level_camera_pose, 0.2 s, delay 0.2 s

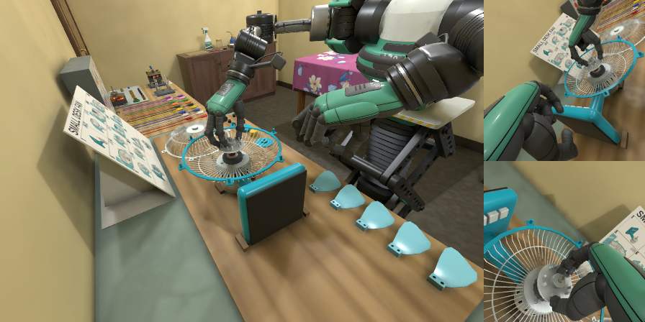R -53 269 491, 0 100 -3, -74 -2 -67, 37, tips 15 21 124, 24 68 126, 6 78 125, -10 43 56, -22 42 51. L 112 211 317, -23 97 9, 91 25 -33, 15, tips 17 -26 106, 17 -68 108, 6 -43 74, -10 -41 65, -21 -39 59. Base. Camera 1246, -5 57 82, 100 9 0
R487567373500600497426498433037t500500500i500500500m500500500r500500500l500500500 L528553329477597509591525467015t500500500i500500500m500500500r500500500l500500500 B500500500

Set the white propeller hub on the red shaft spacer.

R487571373500600496426498433022t501518496i499490498m500493499r500499500 Lr500500499
